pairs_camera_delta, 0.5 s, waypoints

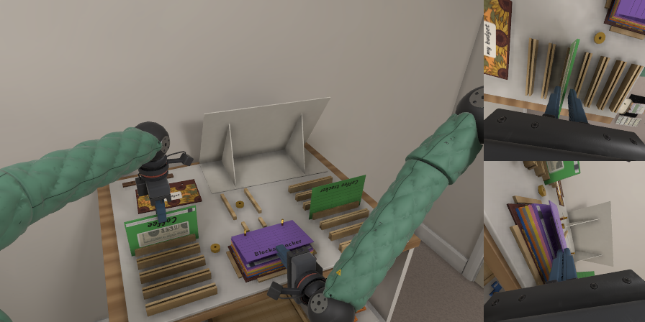R 95 218 871, -36 -34 87, -7 -92 -38, 0. L -203 134 905, 1 85 52, 37 48 -80, 16. Base. Camera 702, -1 -86 -52

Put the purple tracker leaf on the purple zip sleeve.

R: position x=+0 y=+0 z=+0 rotation rx=-0.6 ry=-0.2 rz=-0.4 grip=+16 | L: position x=-1 y=+0 z=+0 rotation rx=+0.0 ry=-0.4 rz=-0.3 grip=-16 | base forward=+0 left=+0 turn_left=+0.0
